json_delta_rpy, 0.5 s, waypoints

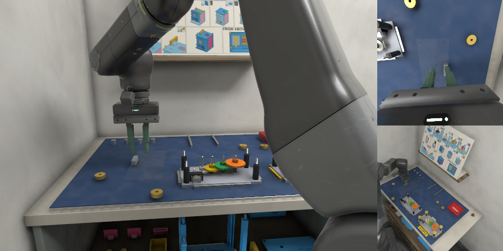R 368 420 861, 0 0 -100, -34 94 0, 24. Base. Camera -165 143 1074, 94 25 -25, 26 -97 0

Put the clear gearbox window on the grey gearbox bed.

{"arm": {"position": {"x": 9.1, "y": 19.7, "z": -11.4}, "rotation": {"roll": 0.3, "pitch": -0.1, "yaw": 0.0}}}
